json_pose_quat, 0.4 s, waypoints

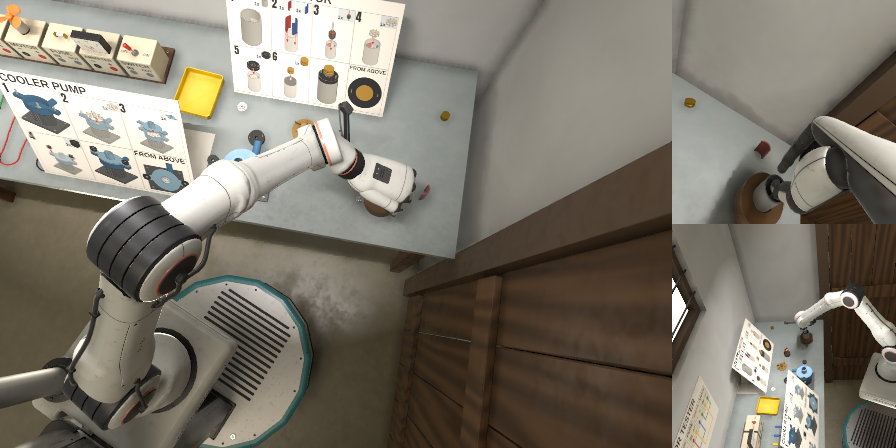R 678 -217 99, 5 -12 -99, 28 -95 13, 3, tips 22 49 176, 23 85 178, 9 61 103, -14 57 89, -31 56 81. Camera 349 -258 1114, 18 11 -98, 53 -85 1
{"arm": {"position": [0.678, -0.217, 0.099], "rotation": [0.065, 0.988, 0.141, 0.014], "gripper": 0.003, "thumb": [0.022, 0.049, 0.176], "index": [0.023, 0.085, 0.178], "middle": [0.009, 0.061, 0.103], "ring": [-0.014, 0.057, 0.089], "little": [-0.031, 0.056, 0.081]}}

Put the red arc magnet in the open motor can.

{"arm": {"position": [0.679, -0.219, 0.106], "rotation": [0.066, 0.988, 0.141, 0.016], "thumb": [0.022, 0.048, 0.176], "index": [0.022, 0.085, 0.177], "middle": [0.009, 0.062, 0.105], "ring": [-0.014, 0.057, 0.093], "little": [-0.030, 0.055, 0.084]}}
